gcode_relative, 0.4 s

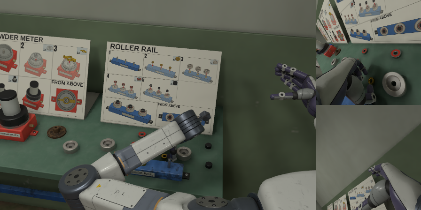R 499 -33 1179, 38 92 4, 87 -38 31, 96, tips 15 -12 123, 21 106 124, 4 106 125, -13 107 122, -28 104 102. L 508 281 891, 0 0 -100, -75 -66 0, 18, tips 17 -24 106, 17 -70 108, 7 -44 74, -10 -40 66, -21 -39 59. Base. Camera -279 346 1640, 82 -4 -57, -4 -100 2

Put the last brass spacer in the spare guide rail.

T2 G91 G1 X0.3 Y-0.4 Z-13.0 A0.0 B0.0 C0.0 S17.4
